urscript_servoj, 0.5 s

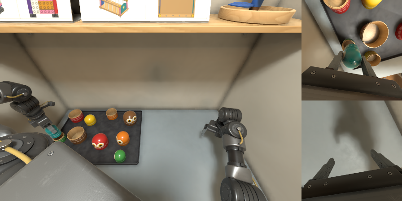R joints 37 -10 -9 70 -6 -109 19, 612 -116 102, 0 0 -100, 0 -100 0, 110. L joints 69 104 -100 85 -60 8 68, 186 747 140, 0 -1 -100, -8 -100 1, 54. Torso joints 795. Base. Head 29 43. Camera 123 41 737, 64 35 -68, 48 -88 0
servoj([0.6450, -0.1674, -0.1648, 1.2301, -0.1017, -1.8943, 0.3285]) # right
rq_move(0) # right
servoj([1.2019, 1.8132, -1.7503, 1.4815, -1.0417, 0.1452, 1.1849]) # left
rq_move(131) # left
set_torso([0.795])
set_base([0.000, 0.000, 0.0000])
set_head([0.4984, 0.7501])

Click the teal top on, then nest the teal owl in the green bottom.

servoj([0.6461, -0.1675, -0.1652, 1.2274, -0.1016, -1.8931, 0.3288]) # right
servoj([1.1833, 1.7694, -1.8052, 1.3986, -0.9740, 0.1770, 1.1614]) # left
rq_move(153) # left
set_base([0.000, 0.000, -0.0002])
